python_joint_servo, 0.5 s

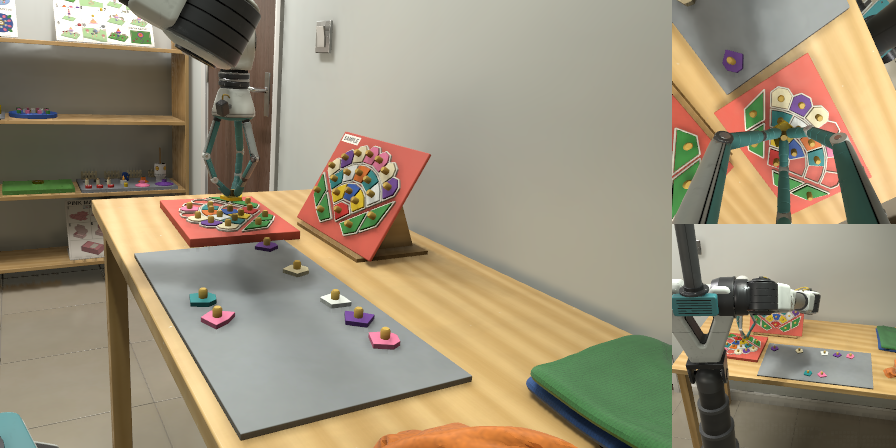R joints 59 33 -79 106 63 -90 -35, 531 -90 864, 1 0 -100, -25 97 0, 8, tips 0 -11 198, 9 5 199, -8 4 199. Torso joints 448. Base. Camera -68 -1098 1125, 63 73 -26, 76 -64 6
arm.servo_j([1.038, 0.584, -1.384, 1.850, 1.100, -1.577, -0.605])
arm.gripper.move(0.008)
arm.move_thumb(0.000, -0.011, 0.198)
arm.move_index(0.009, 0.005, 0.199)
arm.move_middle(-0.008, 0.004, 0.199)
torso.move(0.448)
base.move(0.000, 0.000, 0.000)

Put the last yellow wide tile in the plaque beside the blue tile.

arm.servo_j([1.101, 0.469, -1.441, 1.725, 1.133, -1.536, -1.034])
arm.gripper.move(0.000)
arm.move_thumb(0.000, -0.003, 0.195)
arm.move_index(-0.005, -0.003, 0.193)
arm.move_middle(0.005, -0.003, 0.194)
